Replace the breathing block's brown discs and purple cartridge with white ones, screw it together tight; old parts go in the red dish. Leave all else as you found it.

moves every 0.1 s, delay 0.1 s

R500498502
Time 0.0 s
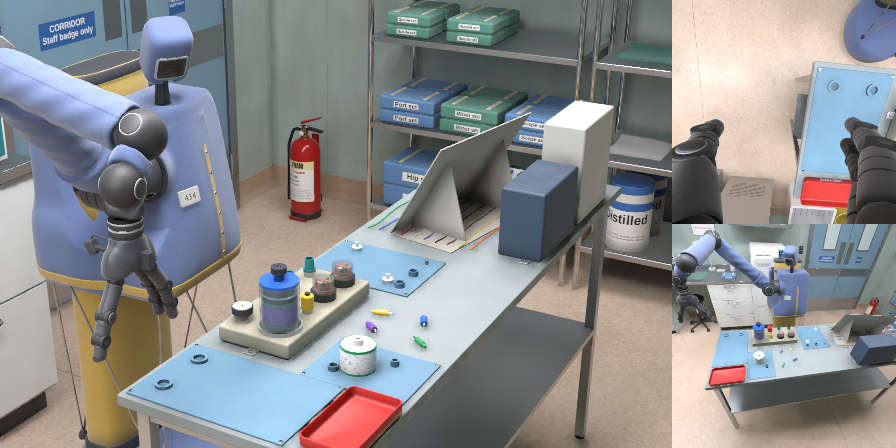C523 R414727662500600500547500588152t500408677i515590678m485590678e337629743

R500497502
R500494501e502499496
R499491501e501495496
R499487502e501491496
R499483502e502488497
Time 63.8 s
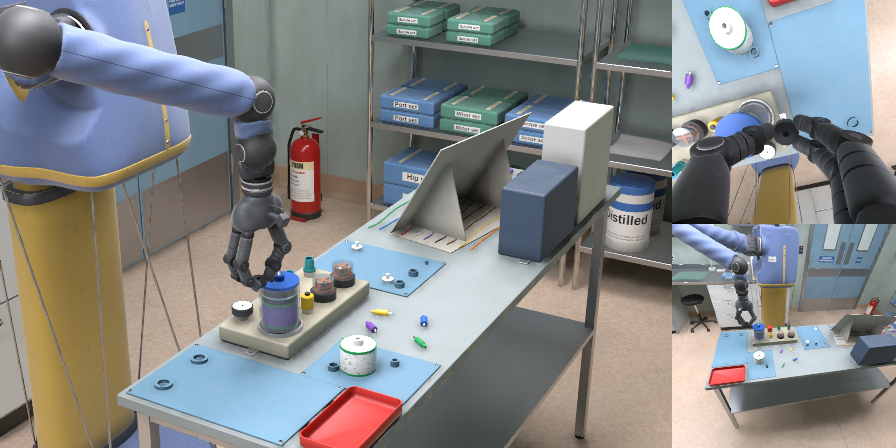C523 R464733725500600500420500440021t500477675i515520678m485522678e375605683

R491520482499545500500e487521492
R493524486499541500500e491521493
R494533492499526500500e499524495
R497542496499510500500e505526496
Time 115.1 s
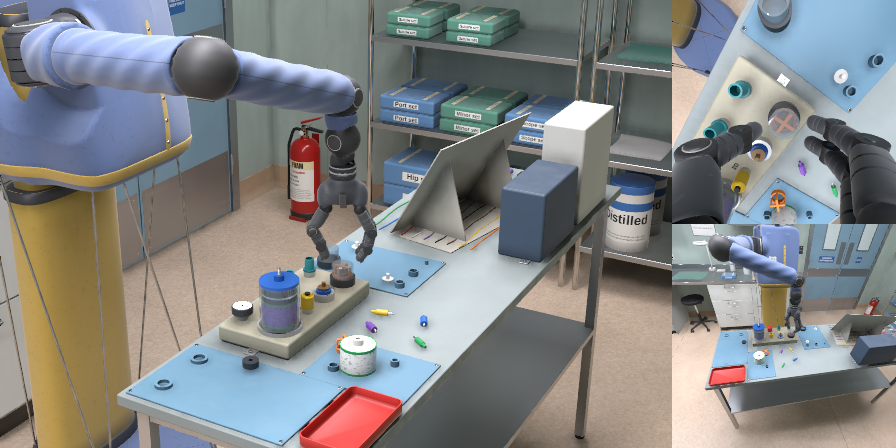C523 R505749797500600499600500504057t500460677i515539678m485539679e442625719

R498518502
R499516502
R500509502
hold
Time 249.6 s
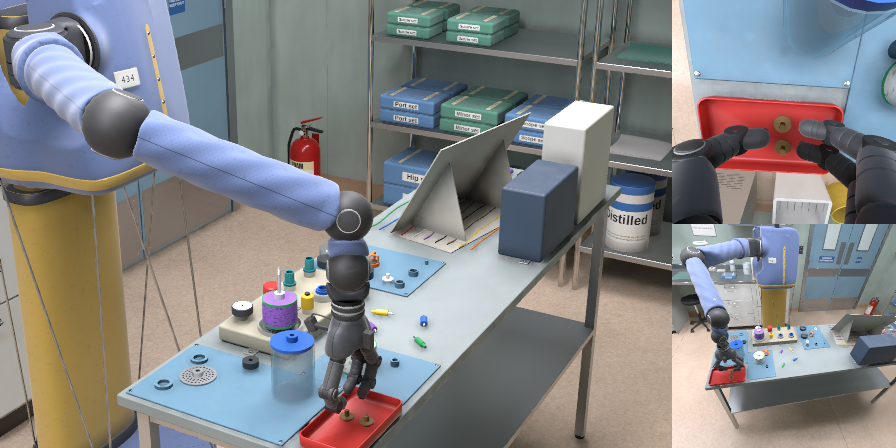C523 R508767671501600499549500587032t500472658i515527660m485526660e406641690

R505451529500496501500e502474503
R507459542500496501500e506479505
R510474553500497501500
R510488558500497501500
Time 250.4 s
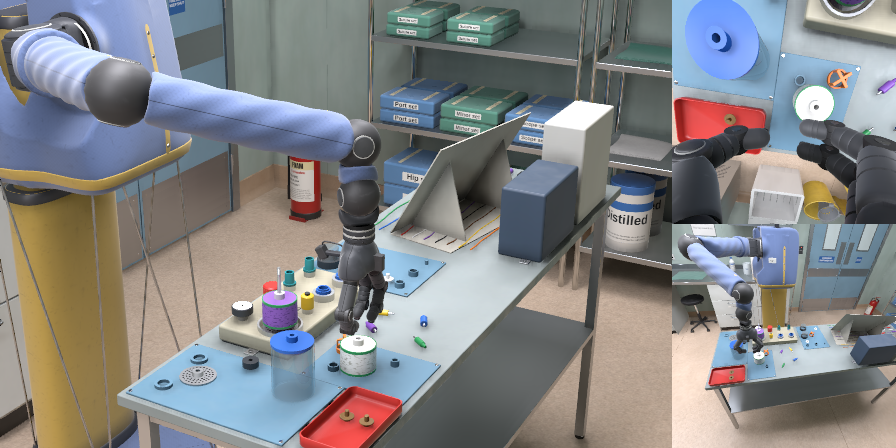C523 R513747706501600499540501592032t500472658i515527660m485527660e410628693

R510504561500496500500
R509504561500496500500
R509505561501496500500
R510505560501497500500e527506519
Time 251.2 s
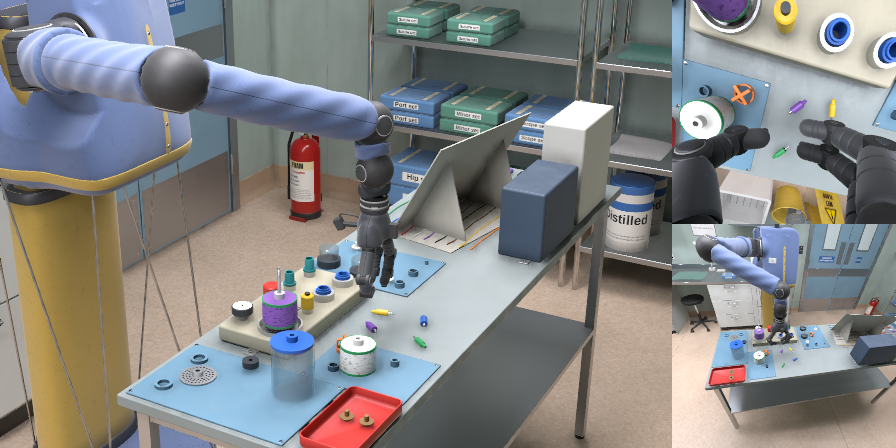C523 R522752755501600499530501595032t500472658i515527660m485527660e432627709

R510504561501496500500e530506528
R510505561501496500500e530507530
R509506561500496500500e530510532
R510505560500496500500e530511534
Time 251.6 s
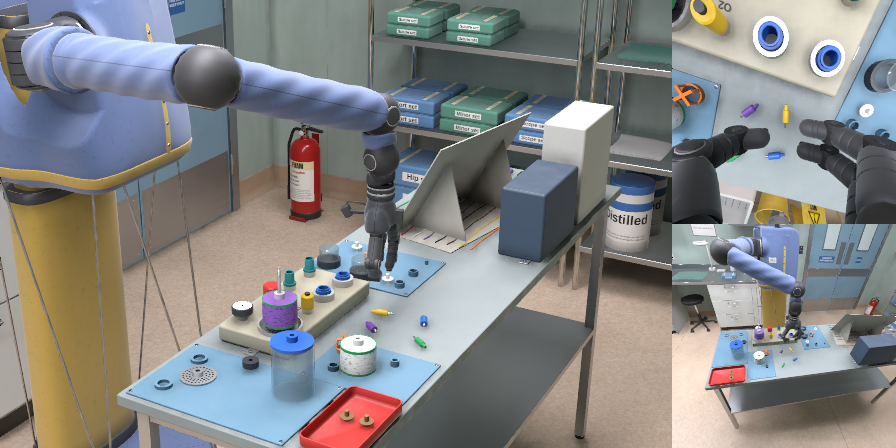C523 R526754780501600499525501597032t500472658i515527660m485527660e444630721

R510505560500496500500e530510537
R510505559500497500500e528509537
R508510554500497500500e525513535
R507515544501497500500e520515530
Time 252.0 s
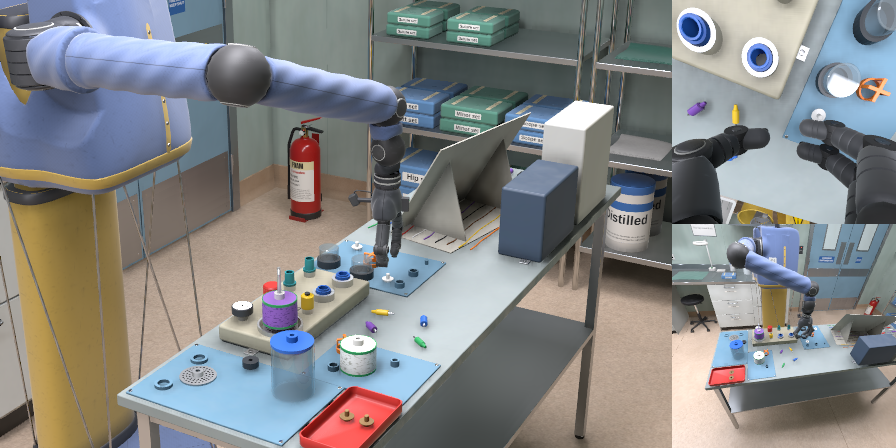C523 R530757805500600499519501598032t500472658i515527660m485527660e457633736

R504522527
R502524512
R499517503500500499500
R499508501
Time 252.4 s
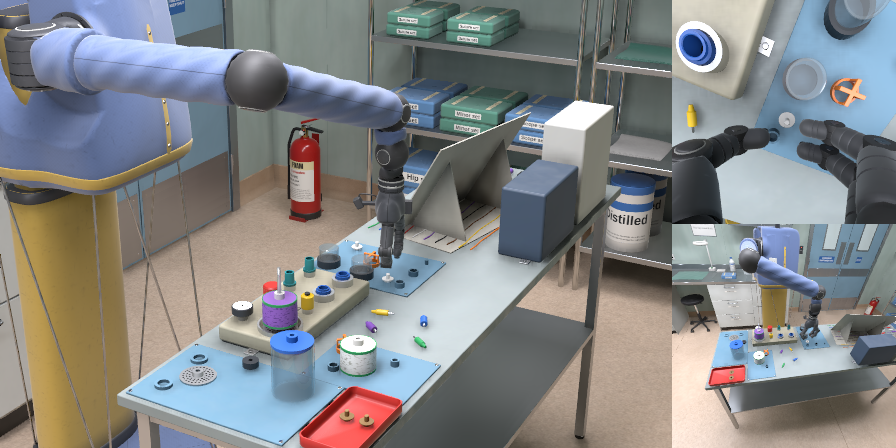C523 R532766817500600499517501599032t500472658i515527660m485527660e462639745

hold
hold
hold
R499508502
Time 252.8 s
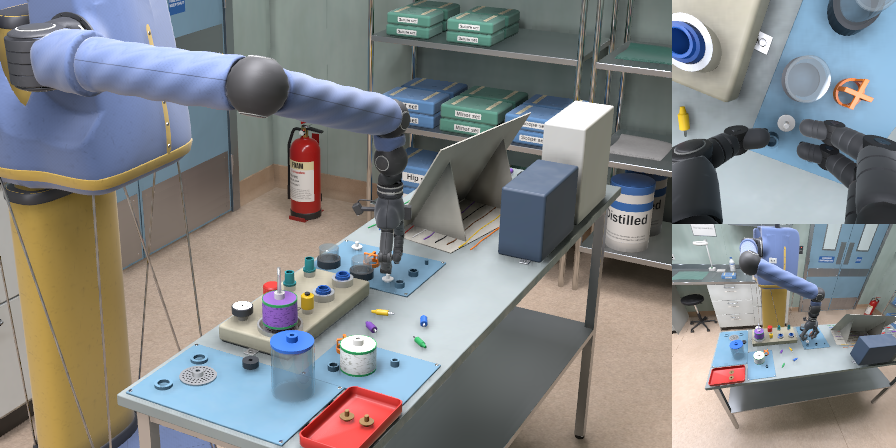C523 R532768817501600499517501599032t500472658i515527660m485527660e463641746

R498517503
R498522503
R499519502
R499511501
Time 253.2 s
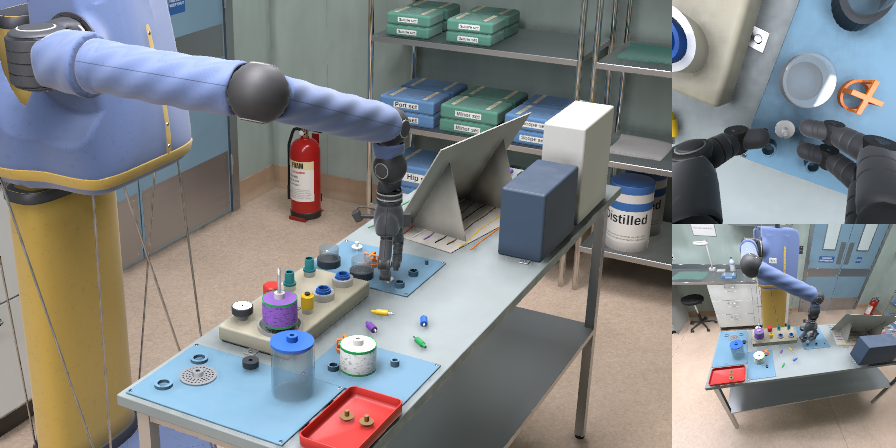C523 R531774818500600499517501599032t500472658i515527660m485527660e463645746

hold
hold
hold
Rt500504500i500495500m500495500
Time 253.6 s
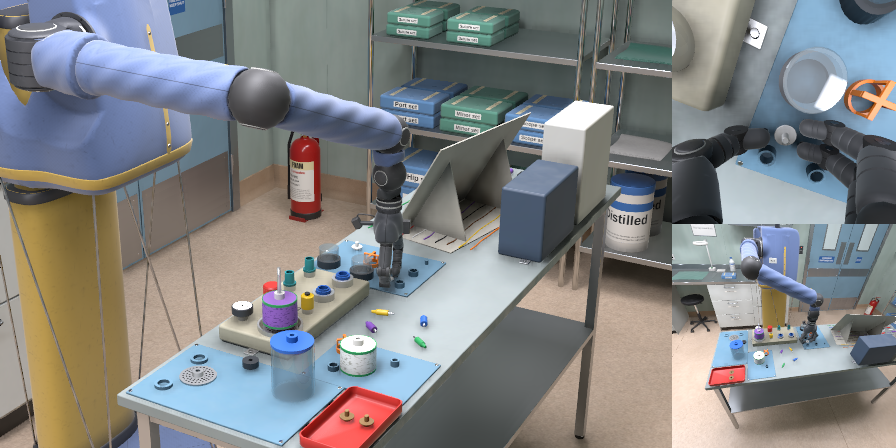C523 R531777818501600499517501599032t500472658i515527660m485527660e463647747

Rt500505500
Ri500495500m500495500
Rt500503501i500495500m500494500
Rt500502501i500495500m500495500
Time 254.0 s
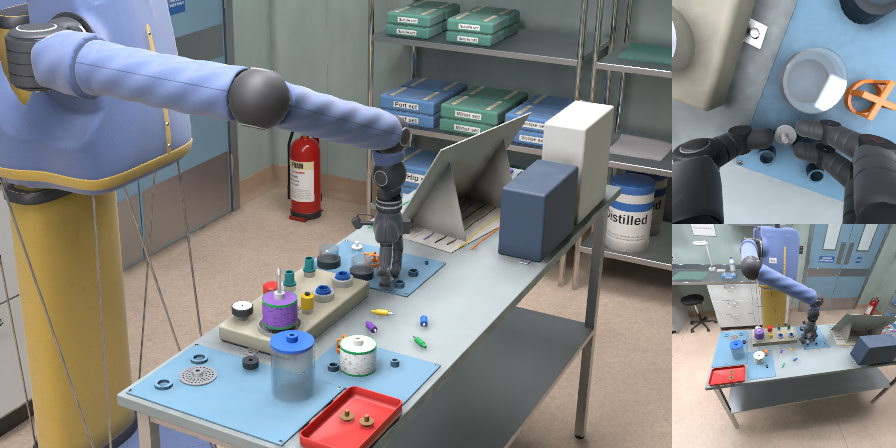C523 R531777818501600499517501599023t500477658i515522660m485522660e463647747

Rt500503500i500495500m500495500
Rt500503500i500495500m500494500
Rt500504500i500495500m500495500
Rt500501500i500495500m500498500
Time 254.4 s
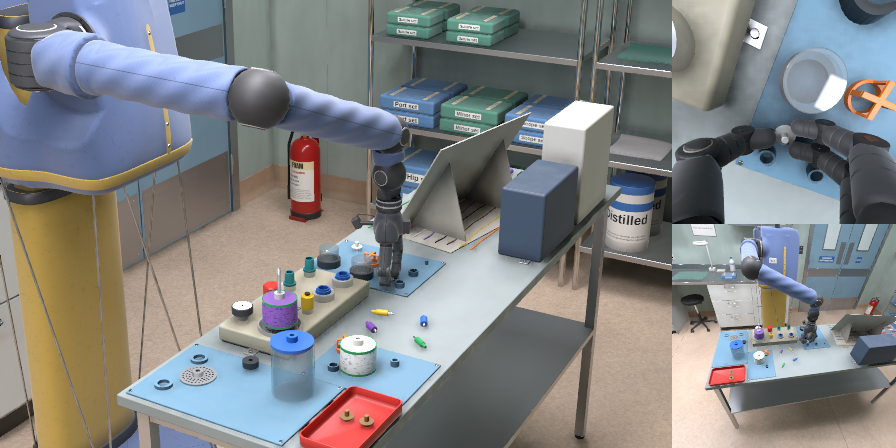C523 R531777818501600499517501599014t500479659i515517660m485516661e463647747

Rt500499499i500495499m500501499
Ri500494499
Ri500494500
hold
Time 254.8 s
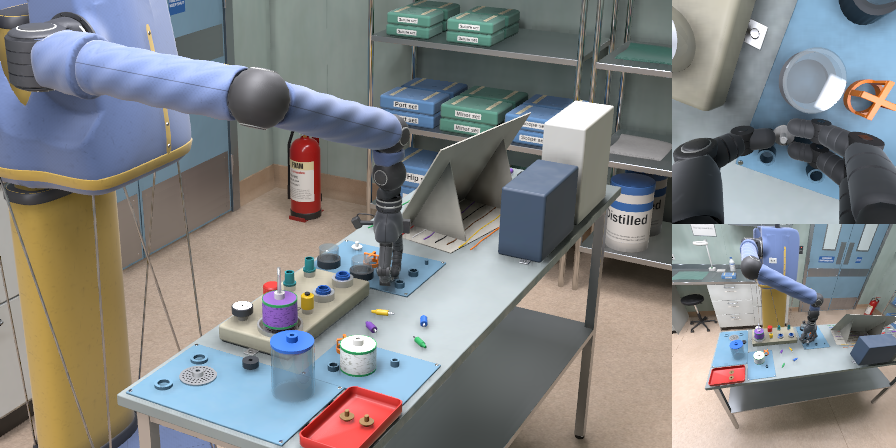C523 R531777818501600499517501599013t500478659i515512660m485516660e463647747

Rt500502500i500500499
Rt500504499i500500499m500498500
Rt500505499i500500499m500497499
Rt500503499m500497499
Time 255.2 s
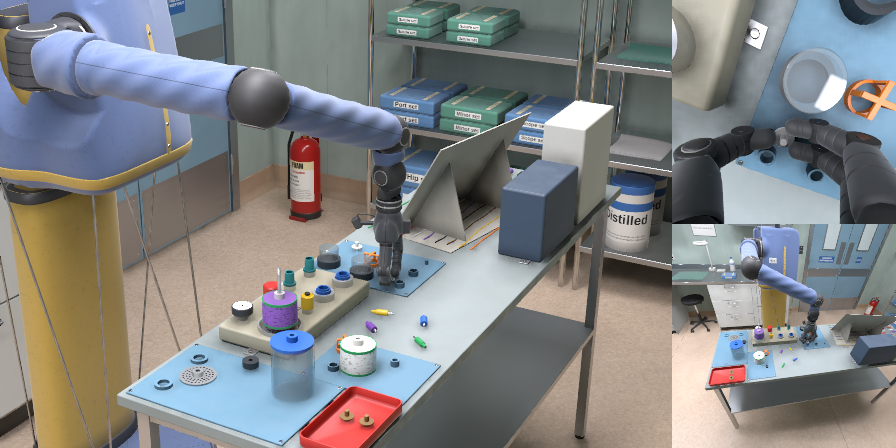C523 R531777818501600499517501599012t500479658i515511660m485517660e463647747

hold
Ri500498499
Ri500499499m500498499
hold
R499498501i500498499m500497499
R500488501i500499499
R500476501e500485498
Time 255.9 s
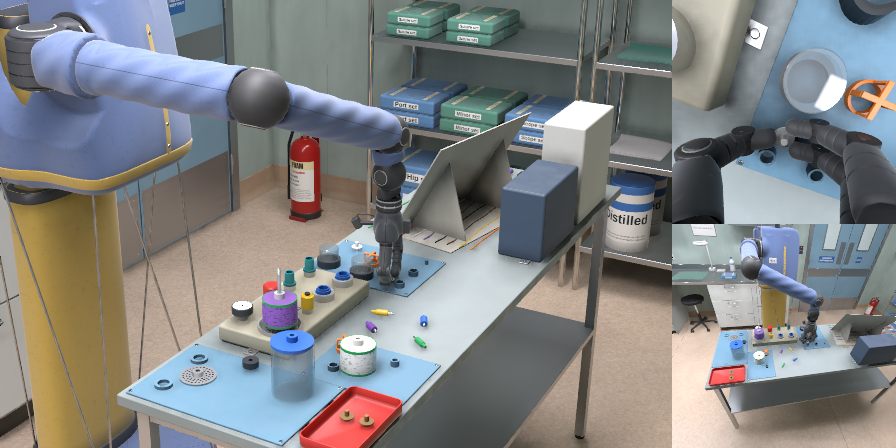C523 R531777818501600499517501599012t500480659i515511660m485517660e463647746

R498463500
R495457497500498500500
R487463488500488500500
R478474477500476501500e483473476
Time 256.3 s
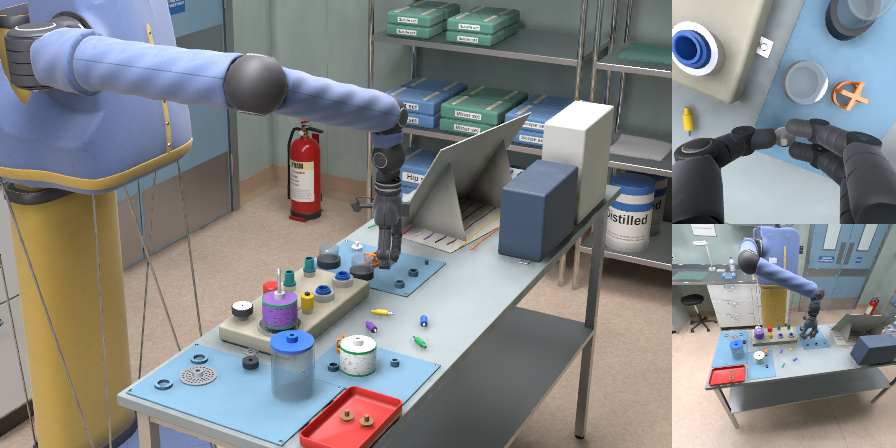C523 R530764817501600499516501599012t500480659i515511660m485517660e461638744

R468484467500468501500t500503499i500498499e476473468
R463488461500464500500e471475464
R460490459500462500500m500496498e467477462
R460489459500462501500e466479464
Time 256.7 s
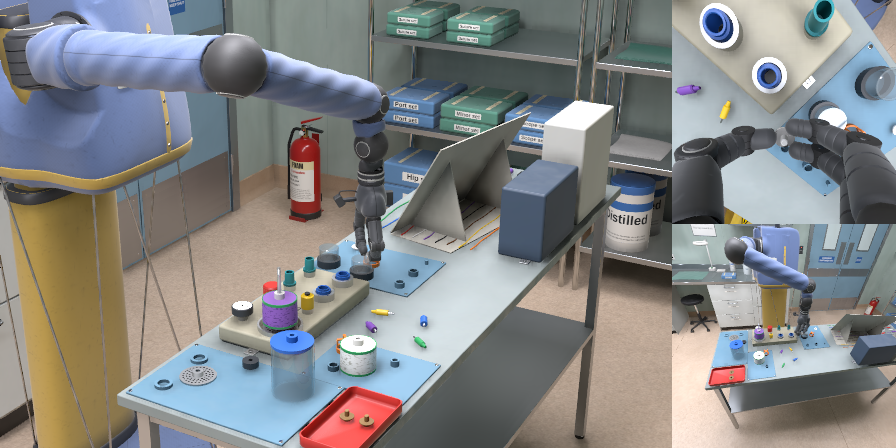C523 R519756804501600499474501597012t500480659i515511660m485517660e452626731

R460489460499462501500e465479466
R461490461499463501500e465479469
R466495466500468501500e468485473
R472502472500474501500e474494478
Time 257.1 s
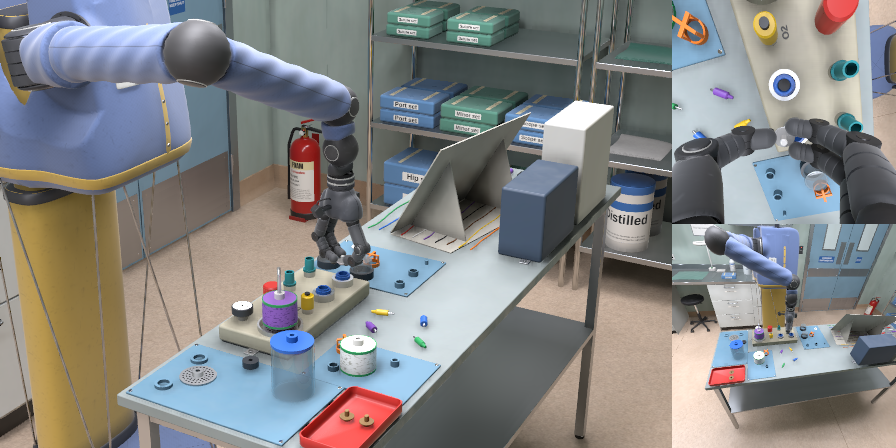C523 R503752787501600499428502569012t500480659i515511660m485517660e437617716

R482512483500485501500e486503487
R491519492
R497516498i500499500m500497499
R499507501499500500500t500502499
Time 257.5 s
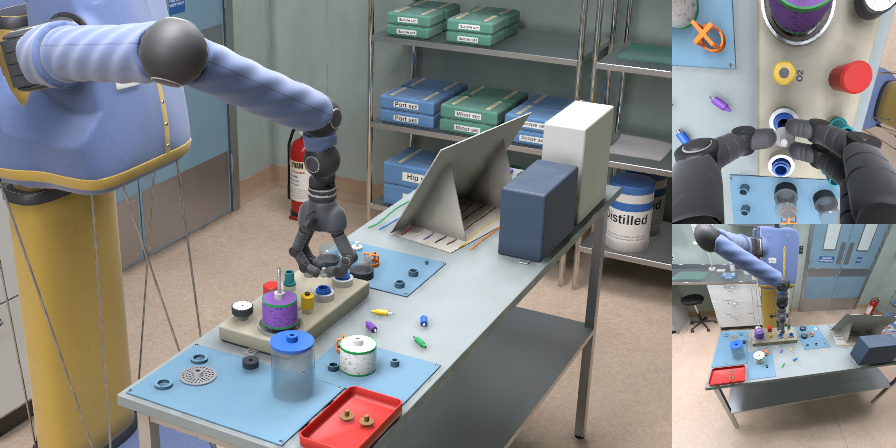C523 R494756778501600500413501550012t500480659i515511660m485517660e430616710

hold
hold
R500499501
hold
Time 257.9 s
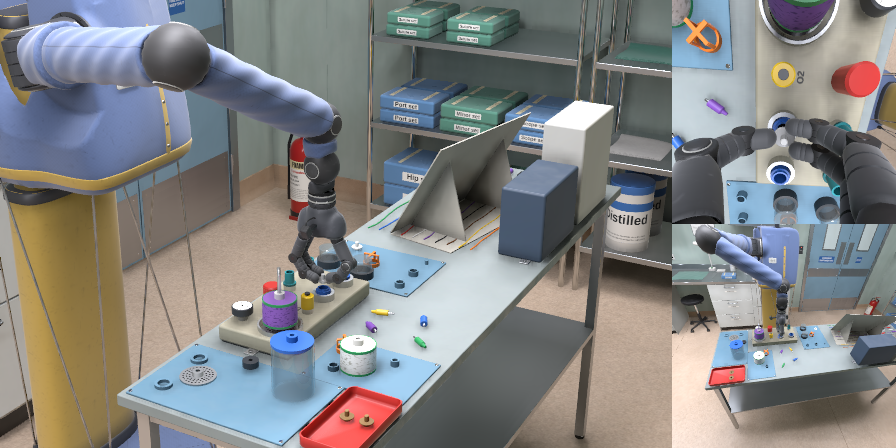C523 R494758778500600499413501549012t500480659i515511660m485517660e431618710

hold
hold
hold
R499500502
R499502501
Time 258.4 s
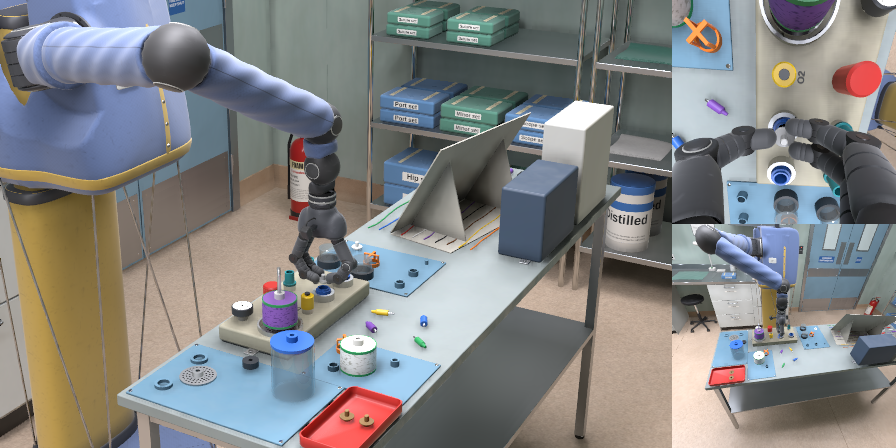C523 R494759778500600499413501550012t500480659i515511660m485517660e431618710

R499504501
R500504501
R500504502
R499503502
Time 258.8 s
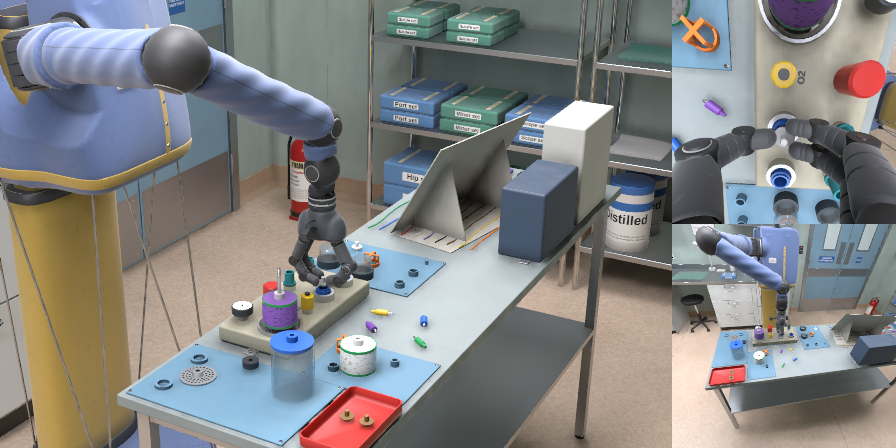C523 R494760777501600499413501550012t500480659i515511660m485517660e431619710

R499503502
R499503501
R500503501
R500503501
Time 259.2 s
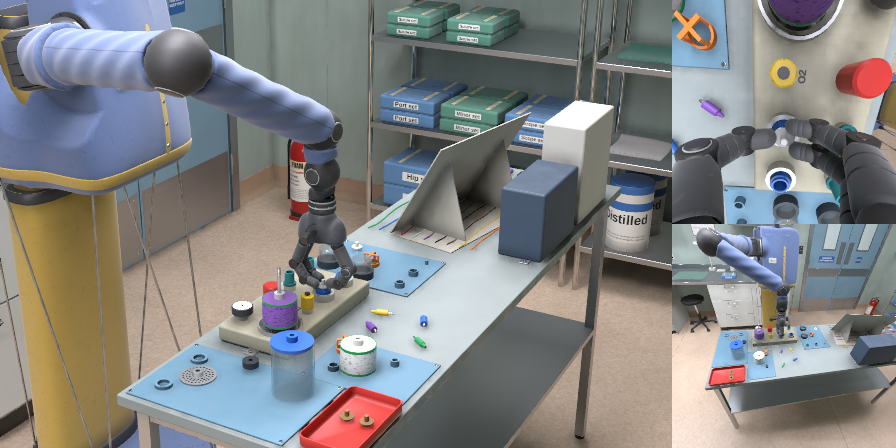C523 R494762778500600499413501550012t500480659i515511660m485517660e432620710

hold
R500499501
R499499501t500503498i500501500
hold
hold
